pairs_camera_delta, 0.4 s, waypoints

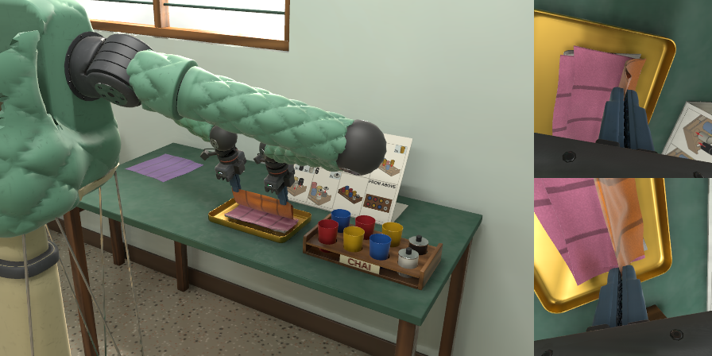R 54 71 1759, 16 77 62, 50 -60 62, 2. L -102 32 1849, 17 77 62, 51 -60 62, 2. Base. Camera 1626, 1 -92 -39

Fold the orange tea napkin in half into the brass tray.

R: position x=-11 y=+25 z=-9 rotation rx=+7.5 ry=+1.9 rz=-4.3 grip=+2 | L: position x=-10 y=+24 z=-9 rotation rx=+7.3 ry=+1.9 rz=-4.5 grip=+2 | base forward=+0 left=+0 turn_left=+0.0
